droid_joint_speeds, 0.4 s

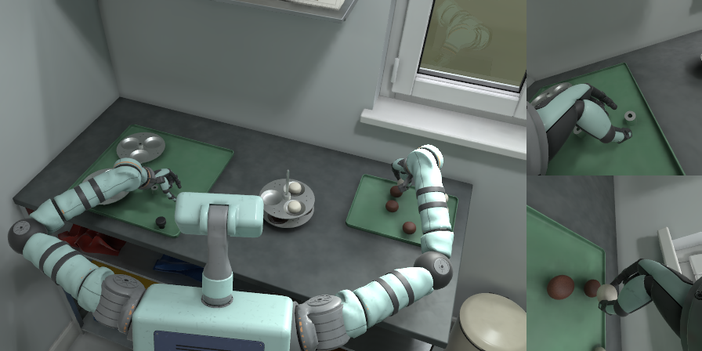R joints 78 80 -24 74 108 -89 -3, 686 -455 81, 16 -26 -95, 84 54 0, 17, tips 13 18 104, 13 58 105, 6 36 54. L joints 80 91 -42 117 103 -62 79, 593 217 54, 0 -47 -88, -100 1 0, 27, tips 13 -12 104, 13 -66 105, 6 -37 62. Torso joints 65. Base. Camera -476 -177 1155, 73 9 -68, 12 -99 0

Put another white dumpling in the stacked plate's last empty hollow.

[0.31, -0.11, -0.33, 0.64, -0.35, -0.22, 1.26, 0.98, 0.000, 0.000, 0.000, 0.000, 0.000, 0.000, 0.000, 0.003, -0.002, 0.00, 0.00, 0.00, 0.00, 0.00, 0.00, 0.00, 0.67, 0.000, 0.000, 0.000, 0.000, 0.000, 0.000, 0.000, 0.000, 0.000, 0.000, 0.000, 0.000, 0.000]
